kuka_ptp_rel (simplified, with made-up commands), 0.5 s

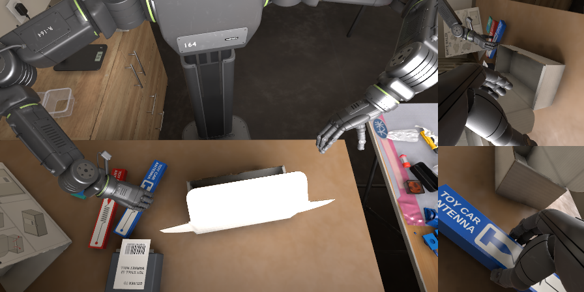R joints 79 69 -113 97 123 -35 -59, 445 -288 862, -10 5 -99, 48 88 0, 38, tips 14 15 104, 18 65 105, 3 65 105, -11 64 102, -23 64 92. L joints 85 77 -84 116 110 -56 -85, 477 248 1066, 54 -3 -84, 26 96 14, 75, tips 12 4 104, 18 -83 106, 3 -83 106, -11 -83 103, -23 -83 88. Torso joints 770. Base. Camera 676 -62 1560, -45 5 -89, 17 98 -3

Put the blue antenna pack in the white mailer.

R: PTP_REL {A1 7.36, A2 4.20, A3 -1.12, A4 5.97, A5 -3.45, A6 -4.38, A7 6.39}
R: GRIP(23.5)
R: SET_thumb({thumb_x -2.5, thumb_y -12.8, thumb_z 5.3})
R: SET_index({index_x -0.6, index_y 7.1, index_z 2.7})
R: SET_middle({middle_x 0.2, middle_y 4.7, middle_z 1.7})
R: SET_ring({ring_x 0.2, ring_y 1.9, ring_z 0.6})
R: SET_little({little_x -0.1, little_y 1.5, little_z 0.0})
L: PTP_REL {A1 -0.14, A2 -0.19, A3 -0.10, A4 -0.24, A5 -0.05, A6 0.12, A7 -0.12}
SET_torso({t1 1.1})
